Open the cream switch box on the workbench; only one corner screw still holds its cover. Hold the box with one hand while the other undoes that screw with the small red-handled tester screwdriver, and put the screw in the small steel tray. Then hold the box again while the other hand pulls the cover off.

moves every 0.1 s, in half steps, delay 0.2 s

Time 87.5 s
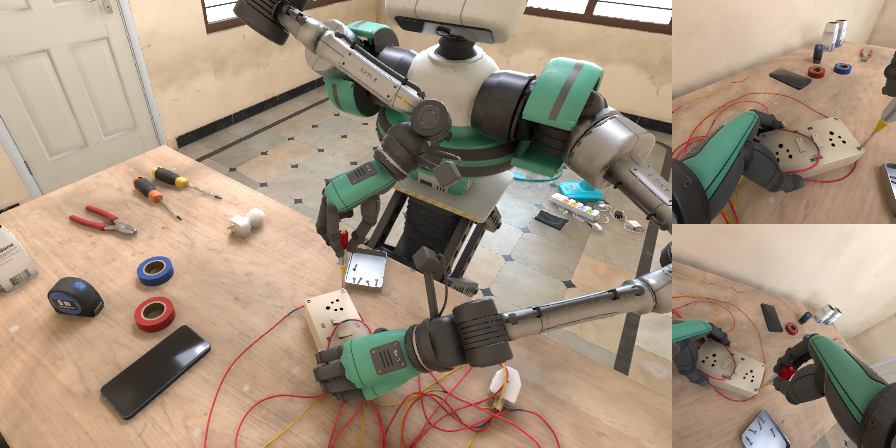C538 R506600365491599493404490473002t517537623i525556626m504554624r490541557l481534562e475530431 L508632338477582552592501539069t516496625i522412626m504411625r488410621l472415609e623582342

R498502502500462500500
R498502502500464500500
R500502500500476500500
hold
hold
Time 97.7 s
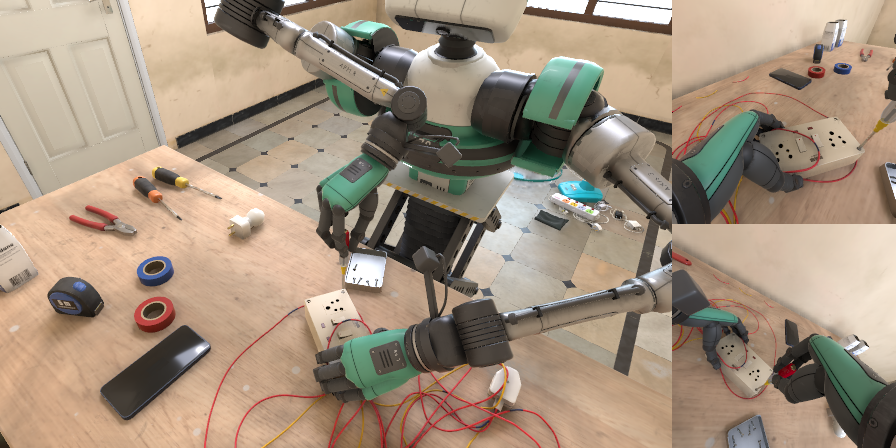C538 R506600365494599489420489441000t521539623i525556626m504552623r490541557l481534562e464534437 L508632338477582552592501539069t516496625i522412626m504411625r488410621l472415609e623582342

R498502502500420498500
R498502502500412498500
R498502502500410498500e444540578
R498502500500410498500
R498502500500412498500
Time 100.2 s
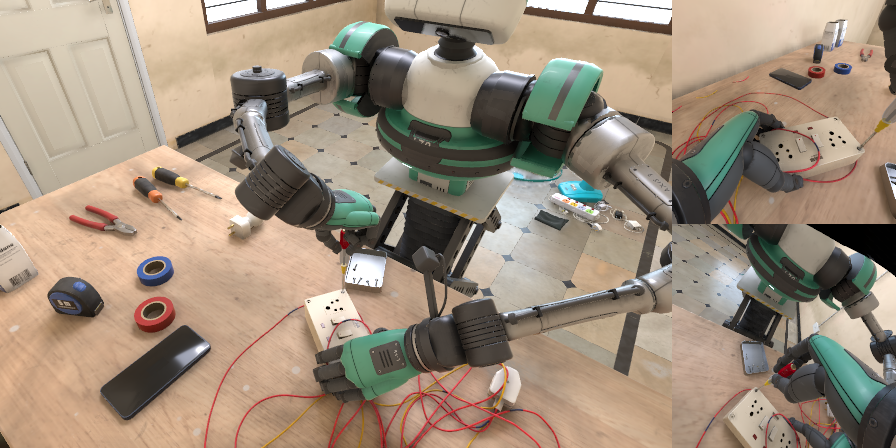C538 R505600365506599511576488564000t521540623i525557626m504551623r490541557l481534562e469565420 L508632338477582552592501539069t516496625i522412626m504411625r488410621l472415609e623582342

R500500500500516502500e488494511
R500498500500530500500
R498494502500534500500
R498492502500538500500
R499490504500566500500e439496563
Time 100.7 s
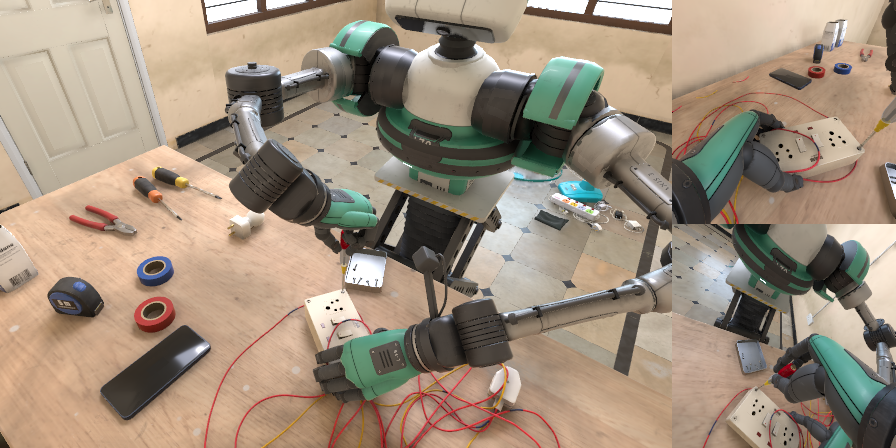C538 R505600364507599510584489553000t521540623i525556626m504551623r490541557l481534562e467565422 L508632338477582552592501539069t516496625i522412626m504411625r488410621l472415609e623582342

R497492507498596500500e420494589
R498494509500610498500e418492612
R499496506498612498500e433486613
R501498504498614498500
R503498504500610498500e468452596
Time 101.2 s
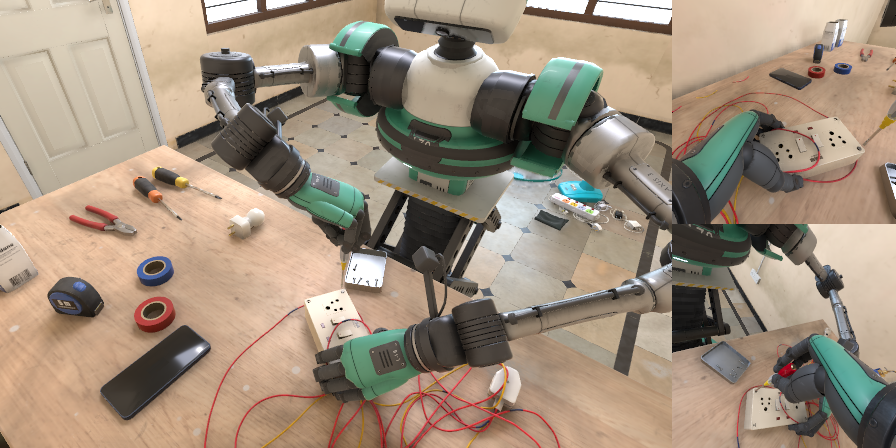C538 R505599365511599503598489484000t521540623i525556626m504551623r490541557l481534562e452564440 L508632338477582552592501539069t516496625i522412626m504411625r488410621l472415609e623582342

R503498506500598498500
R503498504498584500500e504424550
R505500503498578500500
R504498501500576500500
R505500503502576500500
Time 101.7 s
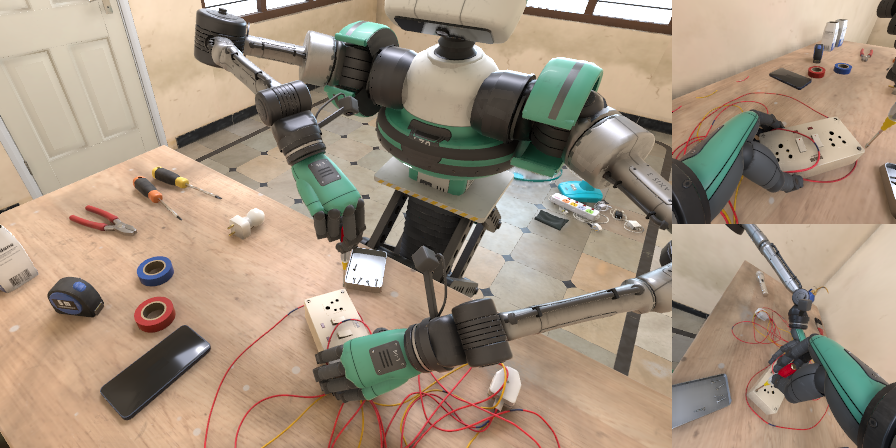C538 R505599366509599493550489414000t521540623i525556626m504551623r490541557l481534562e445551461 L508632338477582552592501539069t516496625i522412626m504411625r488410621l472415609e623582342

R502500502500580500500e518474476
R502500500500594500500e522490447
R503498495500606500500
R503498493498614502500
R503498493498616502500e585458396
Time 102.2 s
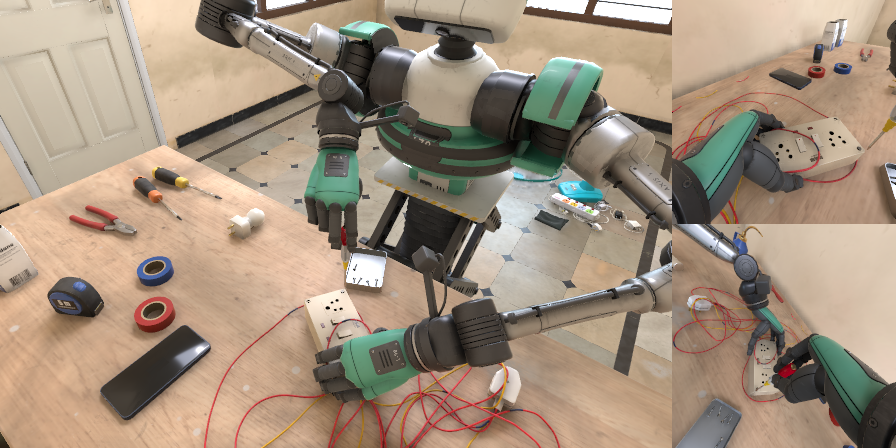C538 R505599366502599489477490403000t521540623i525556626m504551623r490541557l481534562e450540458 L508632338477582552592501539069t516496625i522412626m504411625r488410621l472415609e623582342

R503498495500614502500
R502500498502600502500
R502502500
R502504502502512502500
R498504502502492500500e499496504
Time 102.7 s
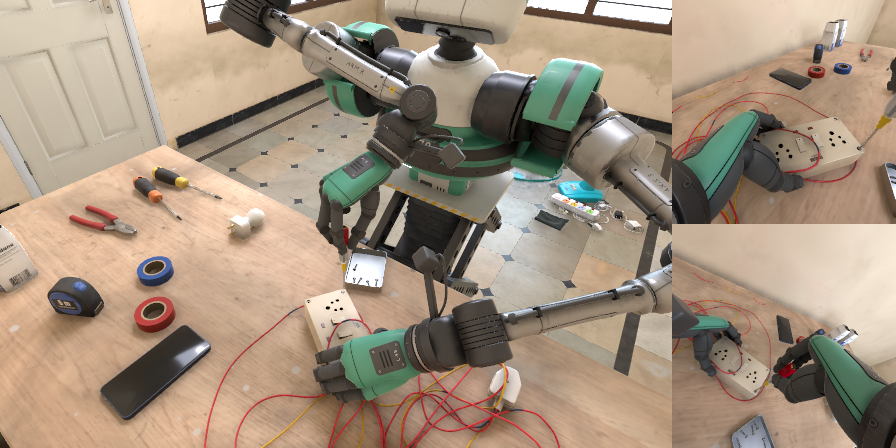C538 R506599365491599491408489462000t521540623i525556626m504551623r490541557l481534562e470533433 L508632338477582552592501539069t516496625i522412626m504411625r488410621l472415609e623582342

R498502502502490500500
R500500500500494500500
hold
hold
hold
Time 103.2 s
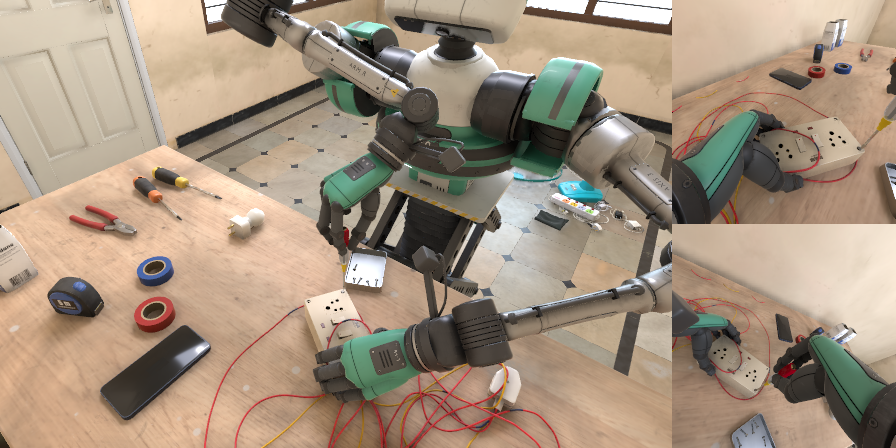C538 R506599365492599491410489457000t521540623i525556626m504551623r490541557l481534562e470532433 L508632338477582552592501539069t516496625i522412626m504411625r488410621l472415609e623582342

R498502498
R496504499
R498504498
R500502500500498502500
hold
R502500500500498500500
R502500500
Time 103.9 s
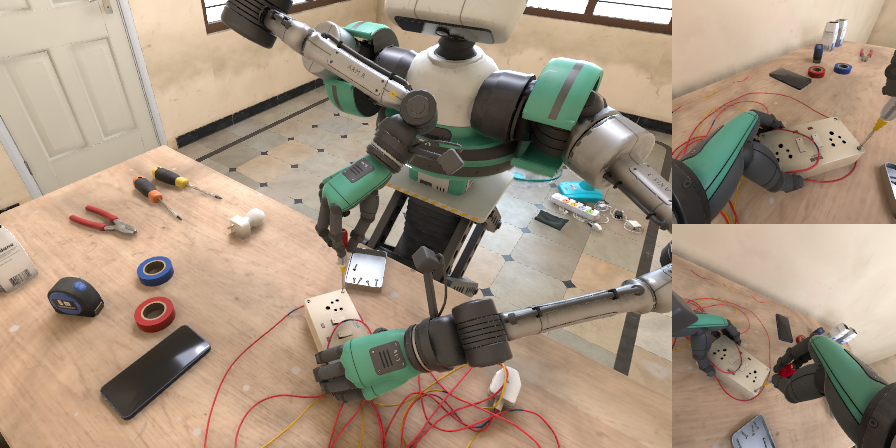C538 R505600365491599491411488456000t521540623i525556626m504551623r490541557l481534562e470533433 L508632338477582552592501539069t516496625i522412626m504411625r488410621l472415609e623582342

R502500502
R502500502500498500500
hold
hold
R500500500500494500500
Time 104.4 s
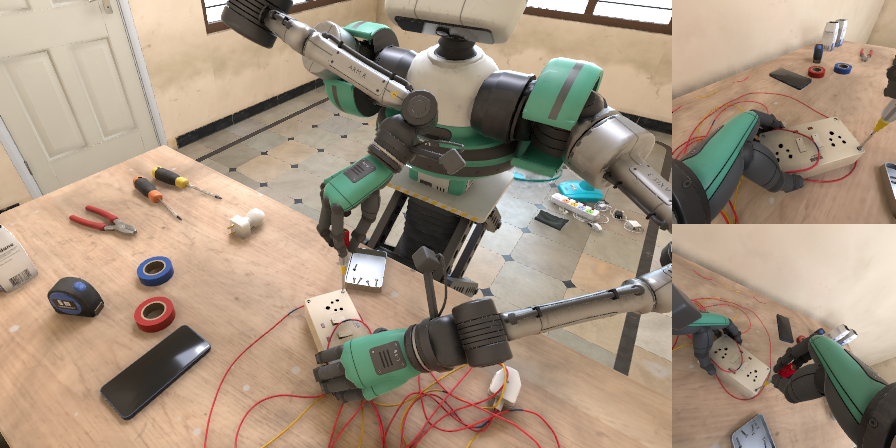C538 R506600365491599491411488455000t521540623i525556626m504551623r490541557l481534562e469533433 L508632338477582552592501539069t516496625i522412626m504411625r488410621l472415609e623582342

R500502500500488500500
R498502500500484500500
R498502500500484500500
R498502500500488498500
hold
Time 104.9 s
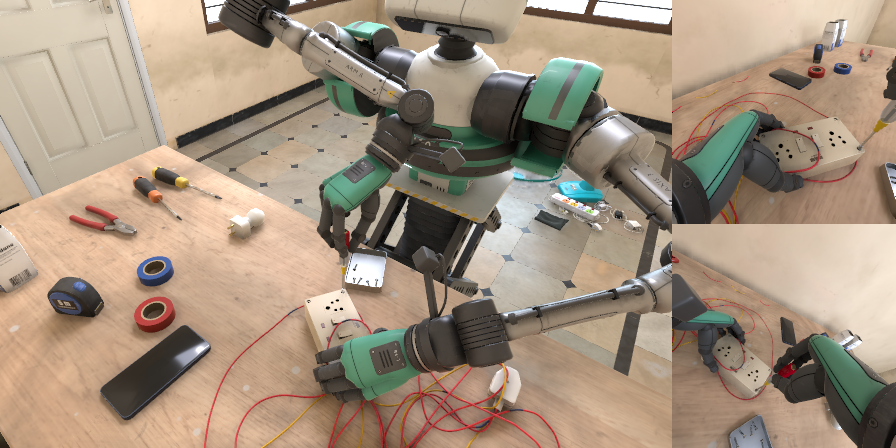C538 R506600365492599490416488448000t521540623i525556626m504551623r490541557l481534562e467533435 L508632338477582552592501539069t516496625i522412626m504411625r488410621l472415609e623582342

hold
R500502502500482500500
R500502502500458500500
R498502502500436500500e450510557
R498502502500420498500
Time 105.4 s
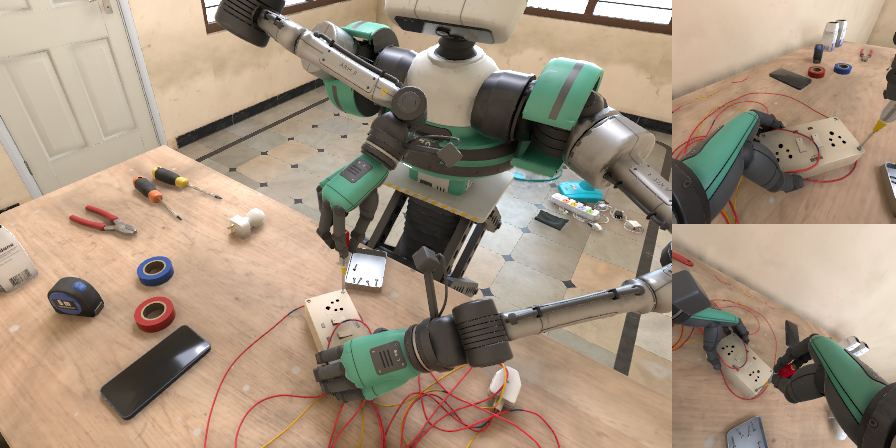C538 R506600365493599489423488438000t521540623i525556626m504551623r490541557l481534562e463534439 L508632338477582552592501539069t516496625i522412626m504411625r488410621l472415609e623582342

R498502502500412498500
R498502502500410498500e442540581
R498502502500410498500
R498504500500410498500
R496502499500416498500
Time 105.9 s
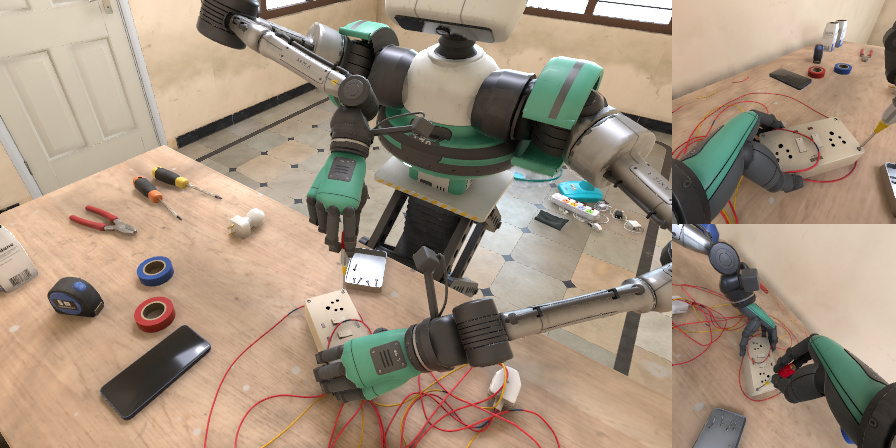C538 R506600366502599488483488402000t522540623i525557626m504551623r490541557l481534562e449542458 L508632338477582552592501539069t515496625i522412626m504411625r488410621l472415609e623582342

R495502497498422498500
R495502495498424498500
R495502495500420498500
R497502496502416498500
R499502496502412498500
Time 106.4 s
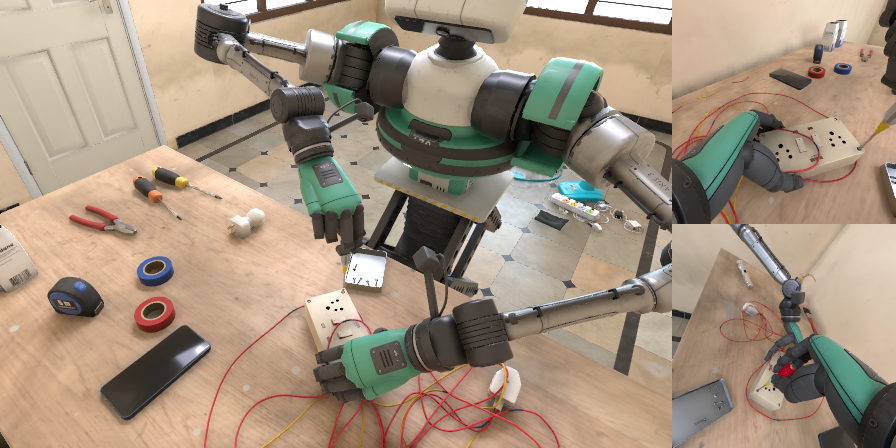C538 R505601366509599491547488412000t522540623i525557626m504550622r490541557l481534562e444551462 L508632338477582552592501539069t515496625i522412626m504411625r488410621l472415609e623582342

R499502496500410500500
R499500494500410500500e532532416
R499500496502410500500
R501502496502410500500e553512408
R501500496502408500500
